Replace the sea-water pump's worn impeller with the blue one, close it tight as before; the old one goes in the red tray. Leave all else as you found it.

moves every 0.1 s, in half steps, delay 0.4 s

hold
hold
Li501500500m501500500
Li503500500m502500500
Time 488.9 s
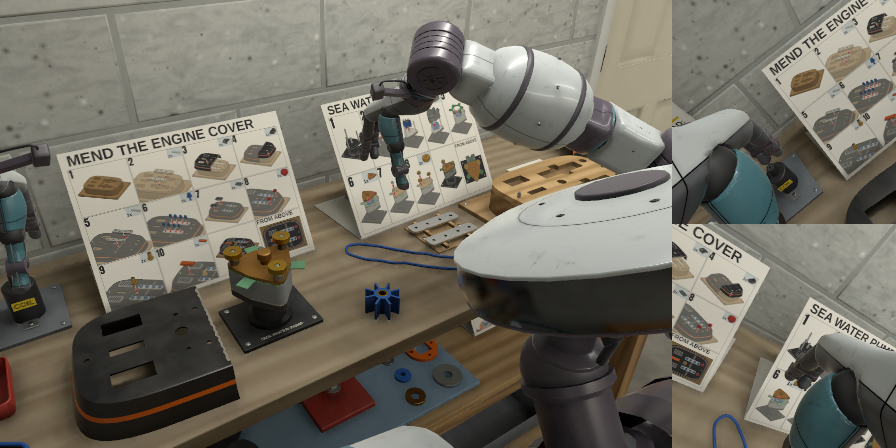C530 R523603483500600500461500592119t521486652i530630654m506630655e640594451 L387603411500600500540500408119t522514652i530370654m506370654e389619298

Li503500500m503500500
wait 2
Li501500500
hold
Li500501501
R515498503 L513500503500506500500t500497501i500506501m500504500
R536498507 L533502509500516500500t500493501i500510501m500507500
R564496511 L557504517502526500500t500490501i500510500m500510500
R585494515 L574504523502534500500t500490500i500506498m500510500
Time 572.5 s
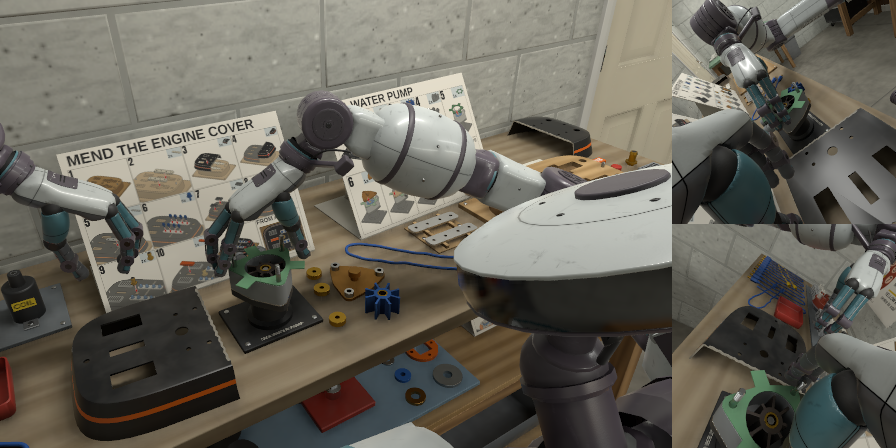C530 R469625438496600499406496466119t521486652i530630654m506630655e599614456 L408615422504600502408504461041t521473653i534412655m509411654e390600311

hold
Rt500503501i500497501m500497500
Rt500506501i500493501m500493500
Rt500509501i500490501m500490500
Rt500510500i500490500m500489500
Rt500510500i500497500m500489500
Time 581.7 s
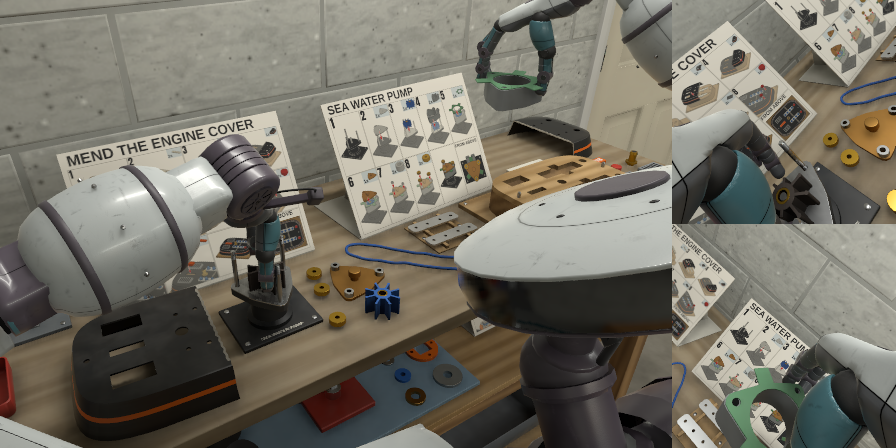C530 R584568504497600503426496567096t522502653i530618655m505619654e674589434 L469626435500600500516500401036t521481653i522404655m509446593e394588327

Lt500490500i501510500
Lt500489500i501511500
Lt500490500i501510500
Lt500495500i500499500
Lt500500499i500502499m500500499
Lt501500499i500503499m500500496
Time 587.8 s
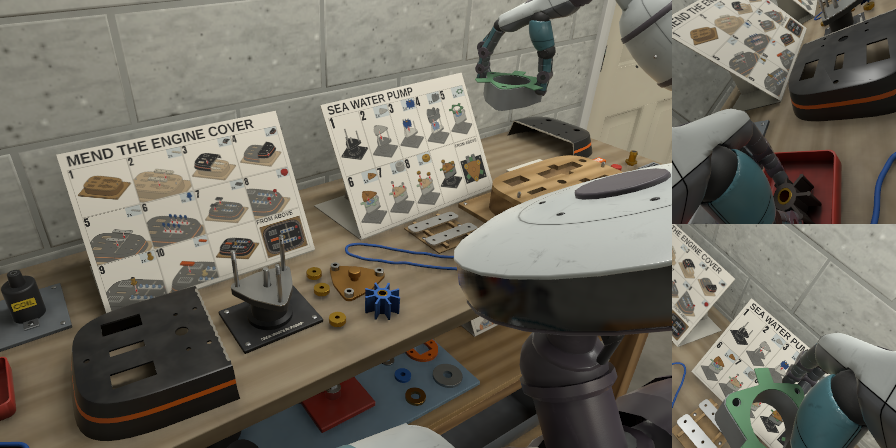C530 R584568504497600503426496567096t521501654i530617655m506619655e674589434 L362644386500600500457500410019t522470653i523417655m509446583e393605265

L500506500t500501500i500499500
L500510500
L500514500t500501500i500499500
L500514500t500501500i500499500
L500510500t501503500i500497500
Lt500507500i499491500m500500503
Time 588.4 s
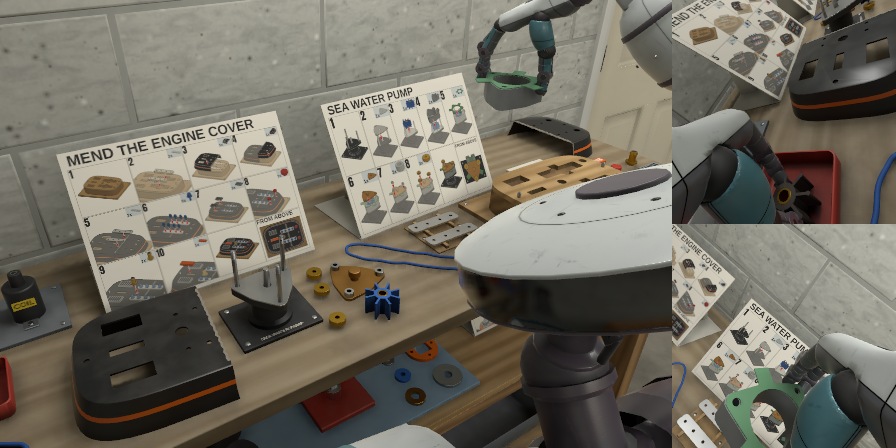C530 R584568504497600503426496567096t521501654i530617655m506619655e674589434 L362645386500600500457500410021t521472653i523416655m509446583e393605264

Lt500511500i499489500m500500506
L500500498t500510500i499490499m500500507
Lt500505500m500500506
Lt500501500i500498500
L500496500t500499500
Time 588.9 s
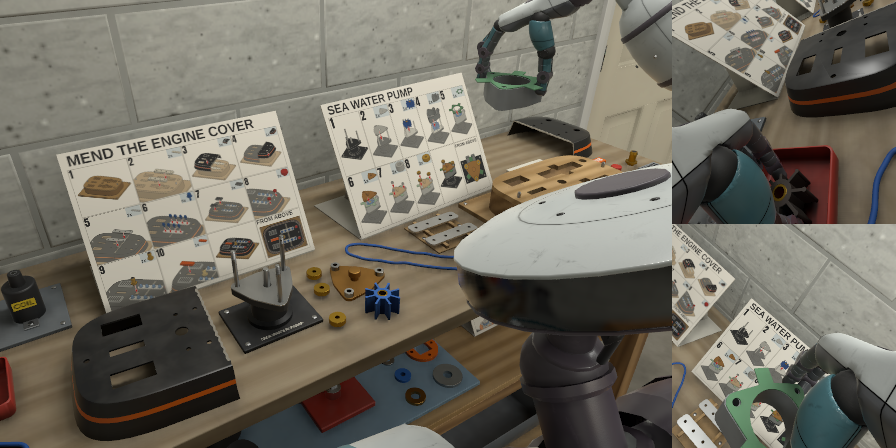C530 R584568504497600503426496567096t521501654i530617655m506619655e674589434 L362647386500600499457499410032t521479653i522407655m509446586e393605264

L500478500m500500501
L500454500
L500438500
L504432501500498500500
L524430507500496500500
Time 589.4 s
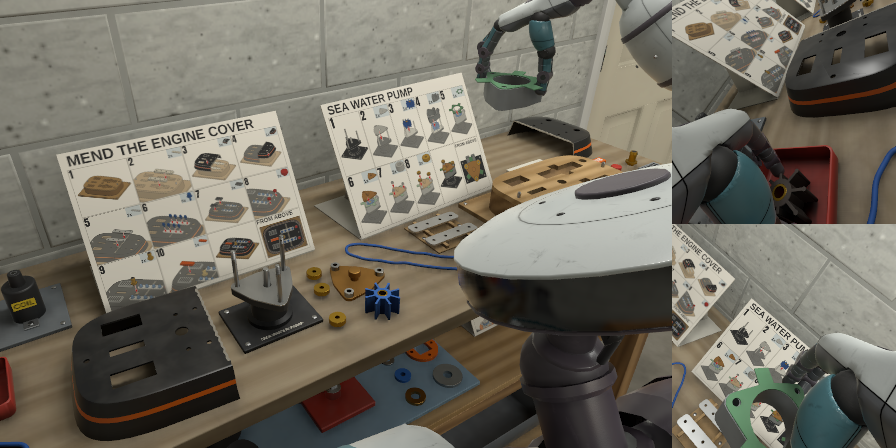C530 R584568504497600503426496567096t521501654i530617655m506619655e674589434 L362645386500600500457500410039t522483653i522402655m509446592e393605264

L548434516500494500500
L575454525500494500500
L590472530500494500500
L599482532500494500500
L601482532500492500500
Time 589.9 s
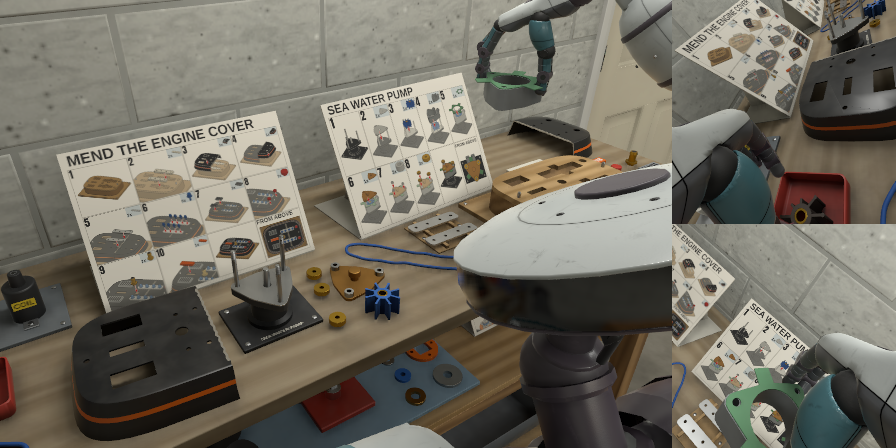C530 R584568504497600503426496567096t521501654i530617655m506619655e674589434 L367628388500600500460500408039t522483653i522402655m509446593e392603266

L601484532500494498500
Re500500498 L601482532502494498500e496490519
L599482532502494500500e493490524
L599482532502494500500e492490532
L601484534500494498500e492492540
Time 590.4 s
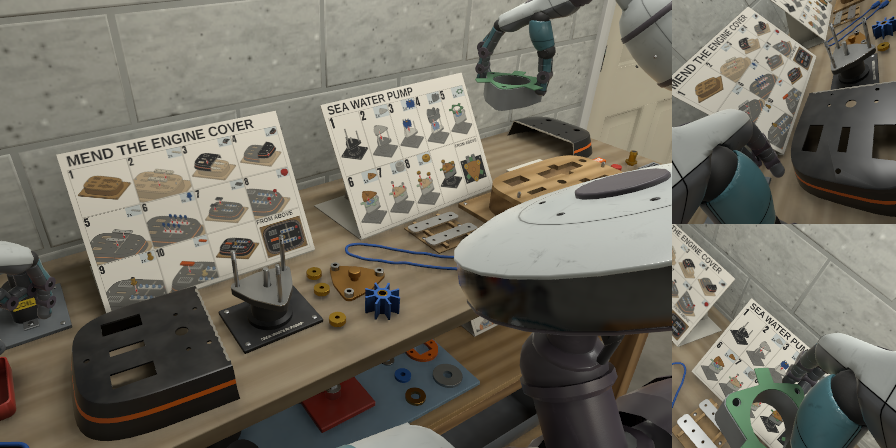C530 R584568504497600503426496567096t521501654i530617655m506619655e674589434 L393622397499600499466499406039t522483653i522402655m509446593e392603269

L599482534500494498500
L599482532502494500500
L598484530502494500500
L601484532500494500500
L601482534500494498500e497478572
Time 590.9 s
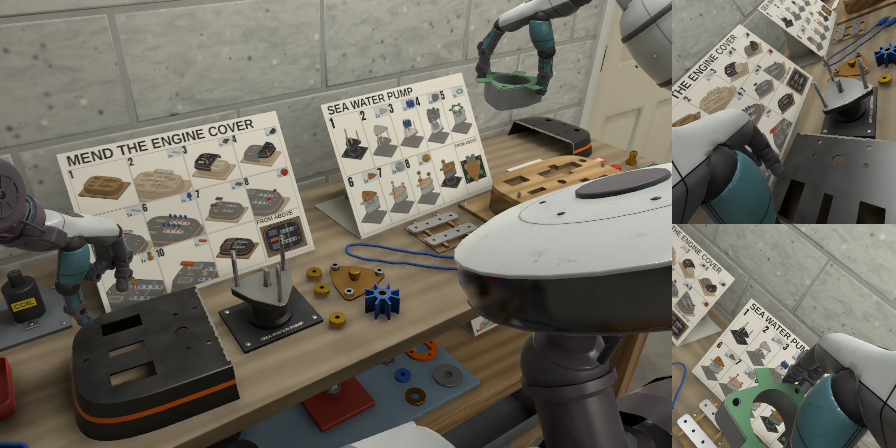C530 R584568504497600503426496567096t521501654i530617655m506619655e674589434 L420617407500600499472499404039t522483653i522402655m509446593e390600279

L599482534500494498500e499474574
L599482532502494500500e504476577
L601482532502494500500e506480585
L599482532500494500500e511476590
L599482532500494500500e518468594
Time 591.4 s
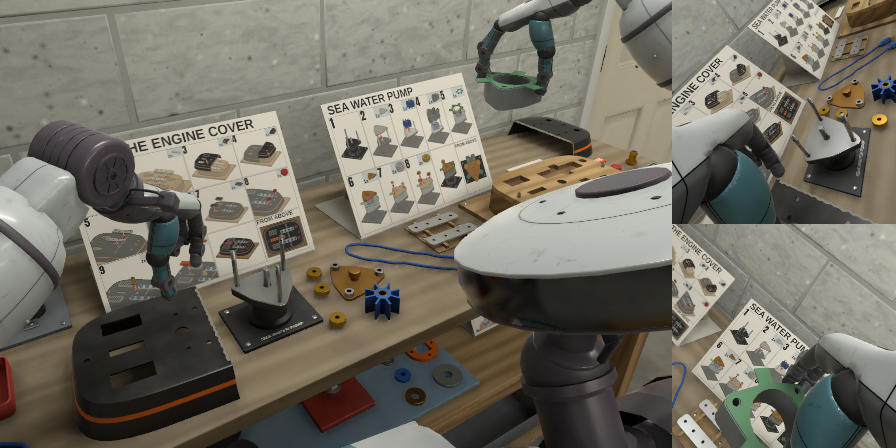C530 R584568504497600503426496567096t521501654i530617655m506619655e674589434 L447612416500600499478499403039t522483653i522402655m509446593e389596297

L599482532500494500500e522468595
L601482532502494500500e528464594
L601484532502494500500e534462595
L601482532500494500500
L599482532500494500500
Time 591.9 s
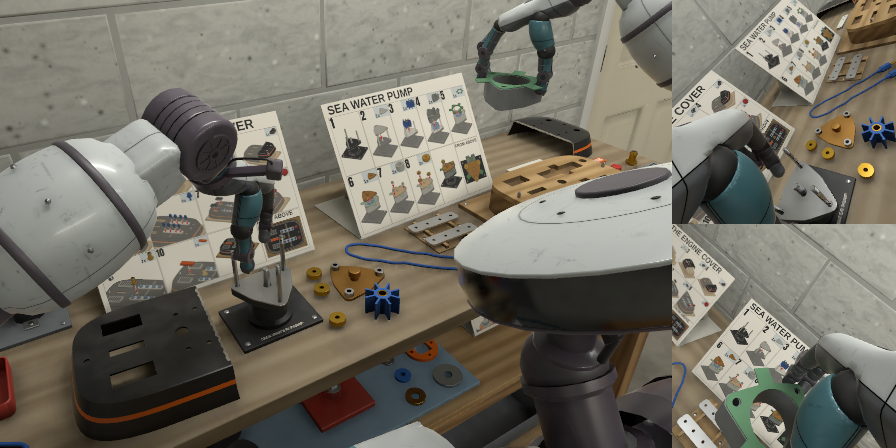C530 R584568504497600503426496567096t521501654i530617655m506619655e674589434 L474607425500600499484499401039t522483653i522402655m509446593e393588322

L599482534502494500500e552462593
L599488532502494500500e557460588
L594508529500494500500e556470582
L581532526502492500500
L550568516502492500500
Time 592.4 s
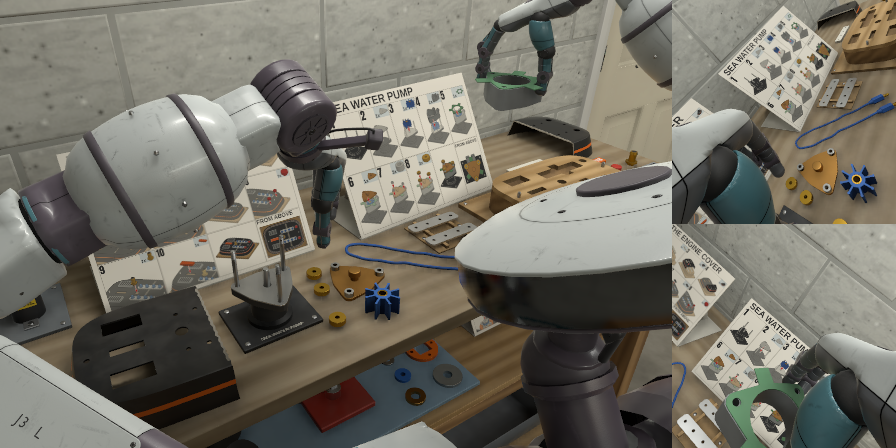C530 R584568504497600503426496567096t521501654i530617655m506619655e674589434 L501602434500600500490500401039t522483653i522402655m509446593e404578349

L522594508502492500500
L504604501500494498500e497548513
L500600498500494498500e491544508
L500582498502496500500
L500560498502496500500
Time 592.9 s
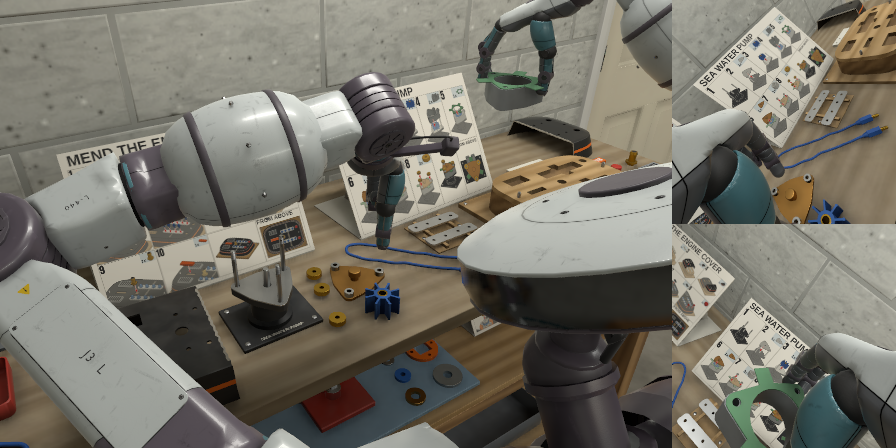C530 R585568504497600503426496567096t521501654i530617655m506619655e674589434 L519615440499600500497500400039t522483653i522402655m509446593e414578365

L502532498
hold
hold
hold
hold
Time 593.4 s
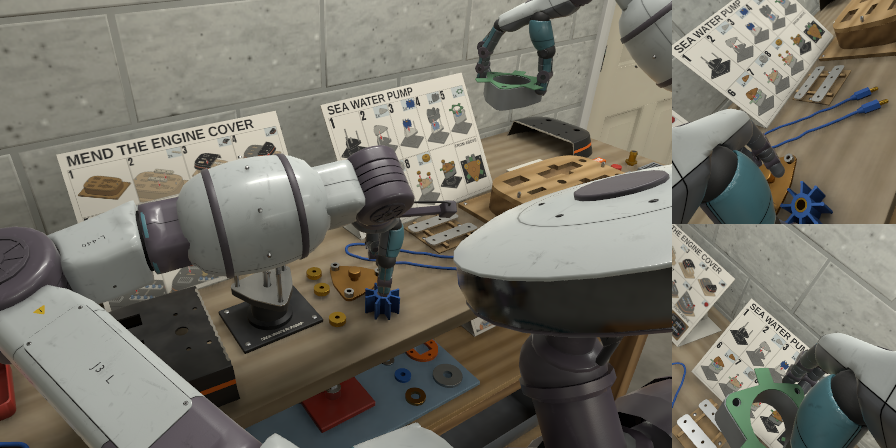C530 R584568504497600503426496567096t521501654i530617655m506619655e674590434 L519634440500600500501500400039t522483653i522402655m509446593e413588367

L500518502500506500500
L501536506500512502500
L501538504500510500500e495518497
L500530502
L500524500
L500524498500500500500
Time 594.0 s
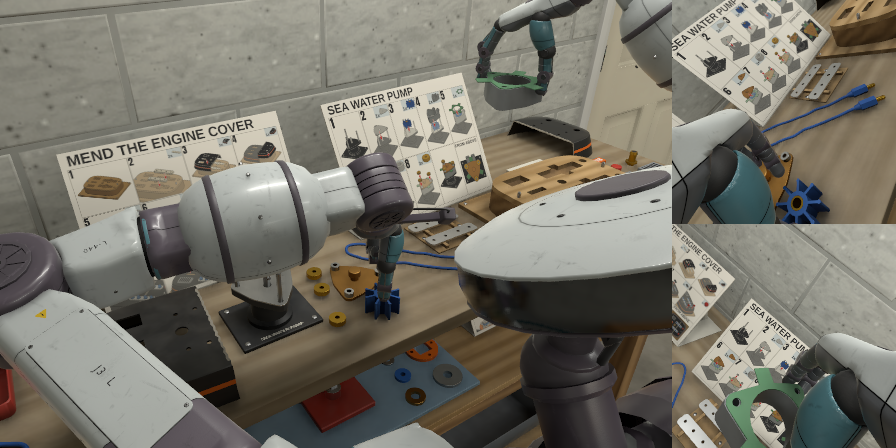C530 R584568504497600503426496567096t521501654i530617655m506619655e674590434 L519638441499600500497500400039t522483653i522402655m509446593e413591367

L500516500
hold
hold
L500498498
hold
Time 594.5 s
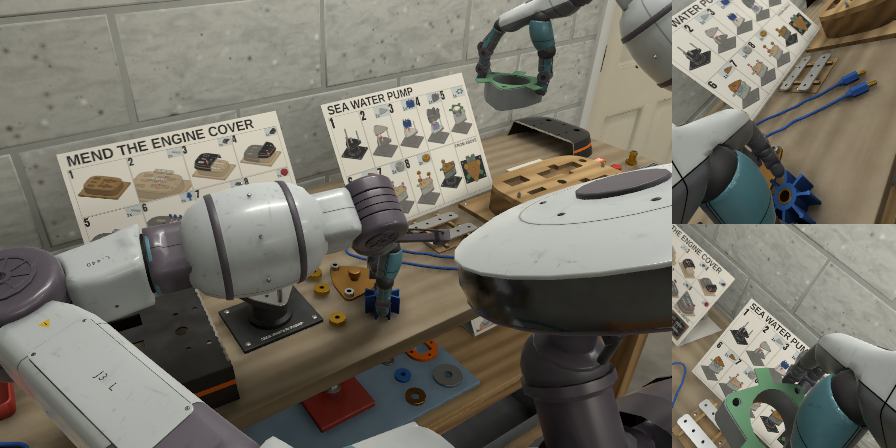C530 R584568504497600503426496567096t521501654i530617655m506619655e674589434 L519645441500600500495500400039t522483653i522402655m509446593e412594367

hold
L500498500
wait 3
Lt500497500i500503500
Lt500493500i500507500
Lt500490500i501510500
Lt500489500i501511500
Lt500490500i501511500
Lt500490500i501511500
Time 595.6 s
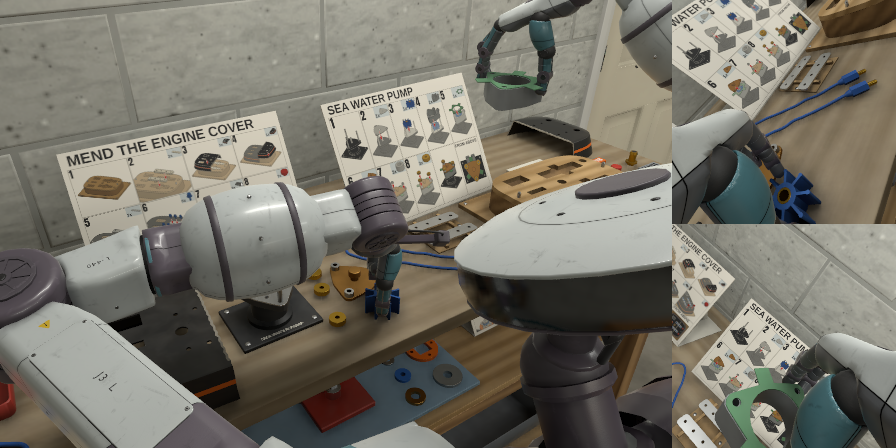C530 R584568504497600503426496567096t521501654i530617655m506619655e674589434 L519645441500600500495500400034t522480653i522405655m509446593e412594366

Lt500490500i501512500
Lt500488499i501508499
Lt500491499i501508499
Lt501492498i502511498m500500499
Lt501489497i502515496m500500496
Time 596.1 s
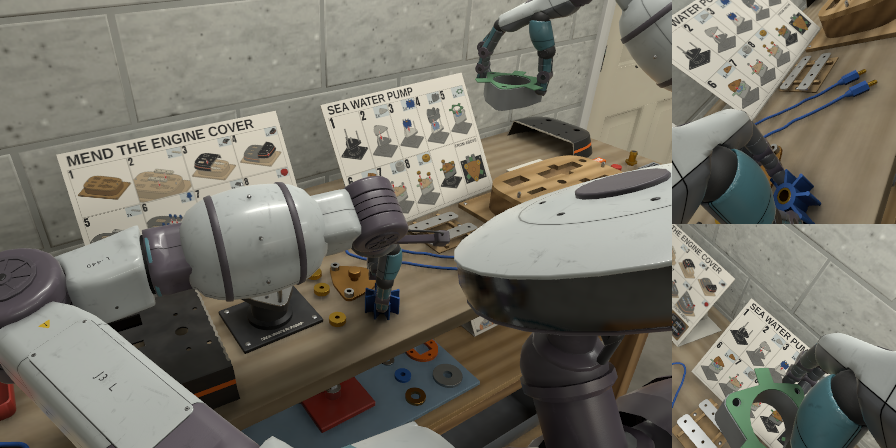C530 R584568504497600503426496567096t521501654i530617655m506619655e674589434 L519644441500600500495500400018t521469654i523416656m509446593e412594366

Lt501486497i502518496
Lm500500496
Lm500500496
Lm500500496
hold
L500494498m500500496
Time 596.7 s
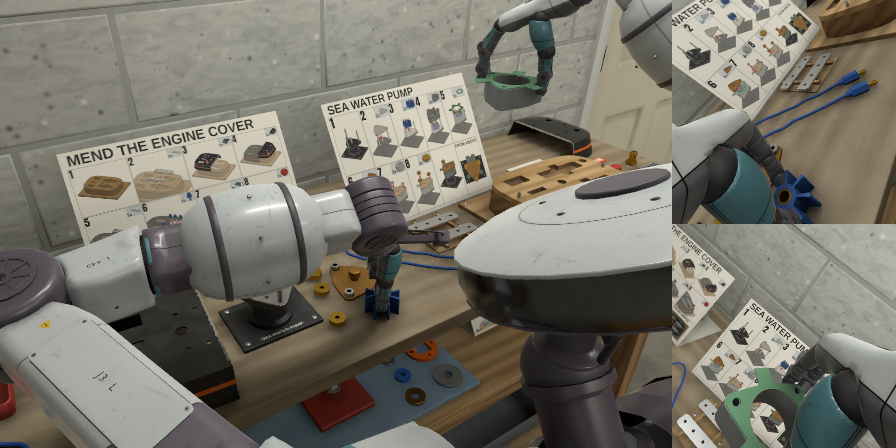C530 R584568504497600503426496567096t521501654i530617655m506619655e674589434 L519644441500600500495500400016t521469654i523419656m509446589e412594366

L500480498
L500460500m500500496
L500442500
L489428498500498500500m500499497e499454488
L469414498
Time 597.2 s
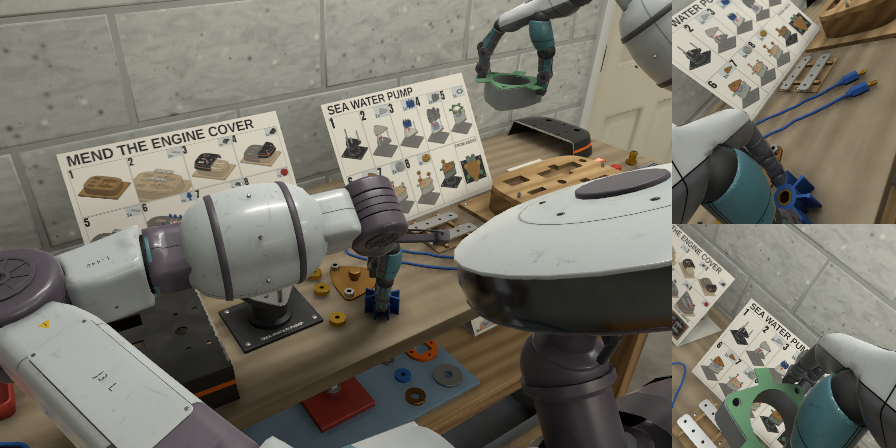C530 R584568504497600503426496567096t521501654i530617655m506619655e674589434 L519643441500600500495500400017t521469654i523419656m509445583e412593366

L446414495500496500500
L422428490
L408438489498498500500e460484427
L406442489498498500500e464486428
L408442491500496500500e466488427
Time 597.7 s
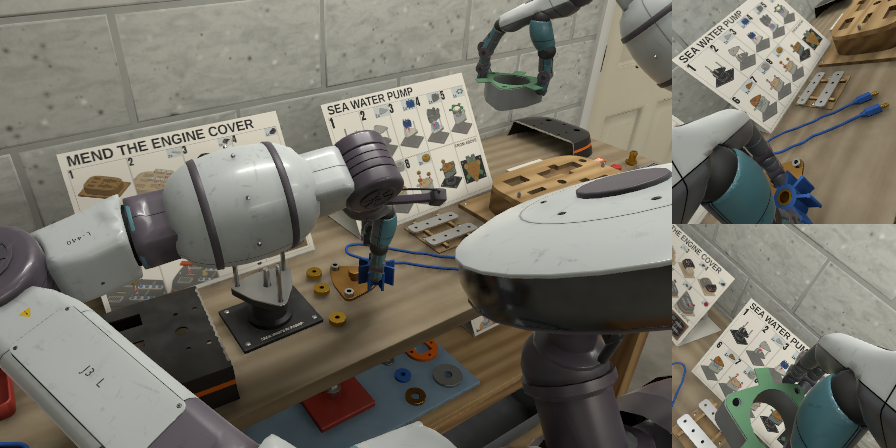C530 R585568504497600503426496567096t521501654i530617655m506619655e674589434 L513623441500600500497500400017t521469654i523419656m509444579e410584360

L408442491
L408442491500498502500
L406440491500496502500
Rt501512501i500493501m500495499 L418466491
L441512492498498500500e483514459
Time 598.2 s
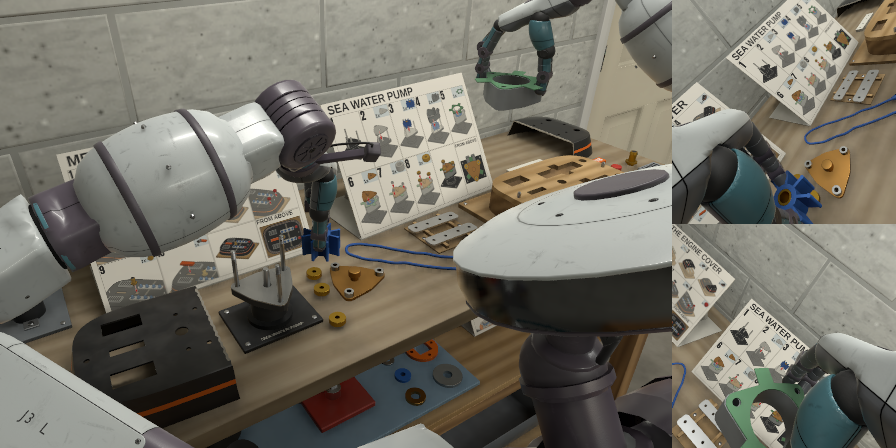C530 R584568504497600503426496567096t521501654i530617655m506619655e674590434 L488607437500600500499500400017t521469654i523419656m509444579e400581341

L467548497498498500500e485520468
L485558499
L498558500
L502554500
L502538498
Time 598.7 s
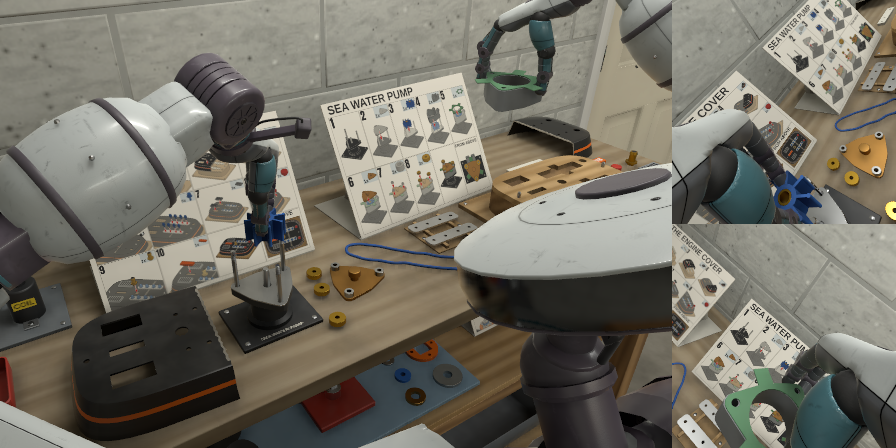C530 R584568504497600503426496567096t522501654i530617655m505618654e674589434 L469604435500600500501500400017t521469654i523419656m509444579e395584328

L500518498
hold
hold
hold
hold
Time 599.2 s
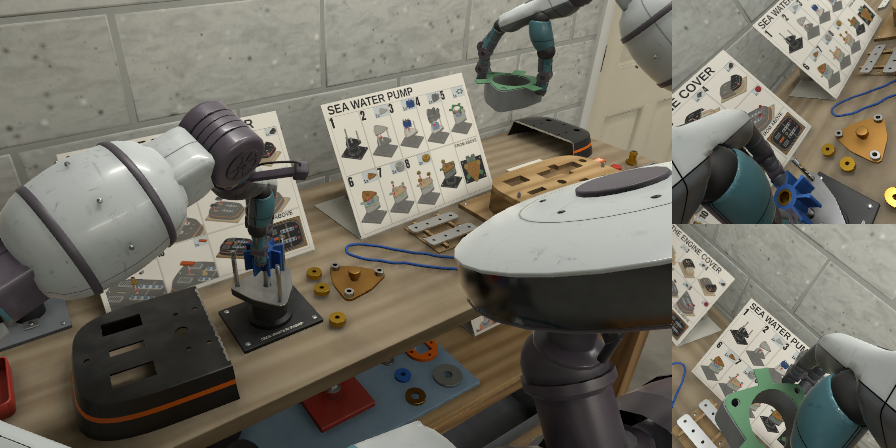C530 R584568504497600503426496567096t522501654i531617655m505618654e674589434 L469616435500600500501500400017t521469654i523419656m509444579e394589326

hold
L500500502
L501502504
L501506504
L500506502
L500508500
L500508498
L500510498
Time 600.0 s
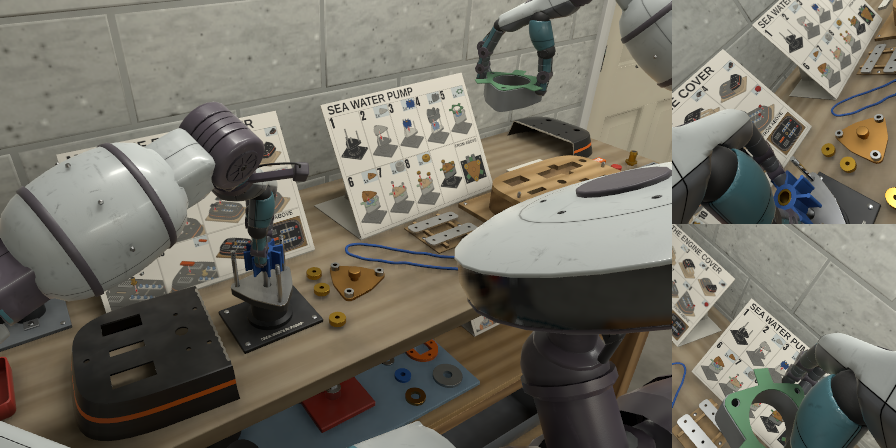C530 R584568504497600503426496567096t522501654i531617655m505618654e674589434 L469616436500600500501500400017t521469654i523419656m509444579e394590327

L500510500
L500510500
L500510500
L500510500
L500510500e500498498
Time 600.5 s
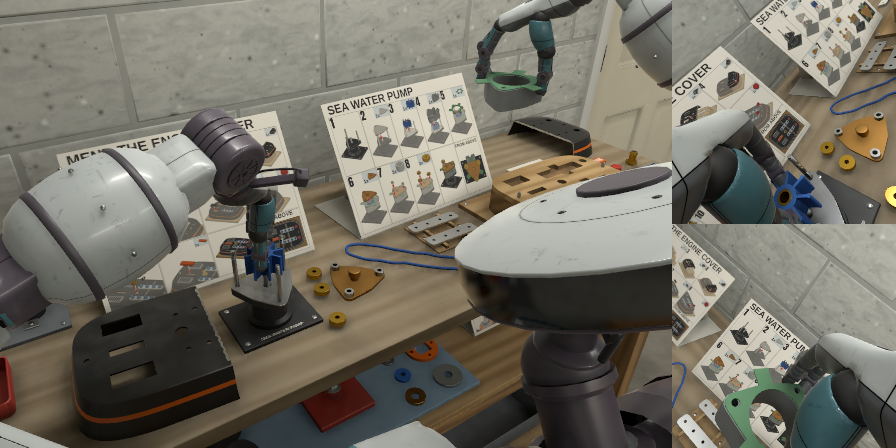C530 R584568504497600503426496567096t522501654i531617655m505618654e674589434 L469619436500600500502500400017t521469654i523420656m509444579e393591327

L500510500
L500510500
L500510498
L500510498
Rt499512500i498493500m502495500 L500510500
